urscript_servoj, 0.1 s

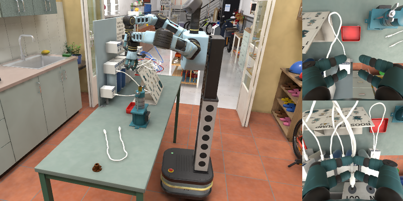R joints 119 8 -108 68 122 -89 -30, 512 -11 374, 0 0 -100, 9 100 0, 0, tips 19 -6 107, 19 7 107, -19 10 107, -19 -11 107. L joints 123 54 -117 113 104 -80 -41, 451 214 298, 8 -1 -100, 9 100 0, 22, tips 18 19 109, 19 -19 109, -19 -19 109, -19 20 109. Torso joints 789. Base. Camera 143 1658 722, 11 -91 -40, -99 -13 3
servoj([2.0846, 0.1389, -1.8926, 1.1855, 2.1282, -1.5567, -0.5197]) # right
rq_move(255) # right
set_thumb([0.019, -0.006, 0.107]) # right
set_index([0.019, 0.007, 0.107]) # right
set_middle([-0.019, 0.010, 0.107]) # right
set_ring([-0.019, -0.011, 0.107]) # right
servoj([2.1413, 0.9461, -2.0353, 1.9794, 1.8090, -1.4049, -0.7158]) # left
rq_move(204) # left
set_thumb([0.018, 0.019, 0.109]) # left
set_index([0.019, -0.019, 0.109]) # left
set_middle([-0.019, -0.019, 0.109]) # left
set_ring([-0.019, 0.020, 0.109]) # left
set_torso([0.789])
set_base([0.000, 0.000, 0.0000])

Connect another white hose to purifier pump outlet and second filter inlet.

servoj([2.0862, 0.1426, -1.8921, 1.1938, 2.1284, -1.5552, -0.5150]) # right
set_thumb([0.019, 0.005, 0.097]) # right
set_index([0.019, -0.010, 0.091]) # right
set_middle([-0.019, -0.008, 0.091]) # right
set_ring([-0.019, 0.007, 0.091]) # right
servoj([2.1407, 0.9439, -2.0344, 1.9767, 1.8098, -1.4050, -0.7167]) # left
set_thumb([0.018, 0.020, 0.110]) # left
set_index([0.019, -0.020, 0.110]) # left
